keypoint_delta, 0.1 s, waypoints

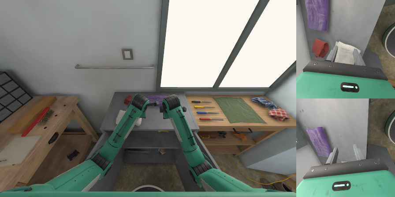R 117 557 450, -2 92 39, 1 39 -92, 51. L -36 550 453, 2 91 41, 0 41 -91, 51. Base. Head 0 42. Camera 1567, 0 67 74, 100 0 0

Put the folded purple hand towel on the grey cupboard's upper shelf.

R515509564503503497503502487 L516508564499501492498505494 B500500500 E500500
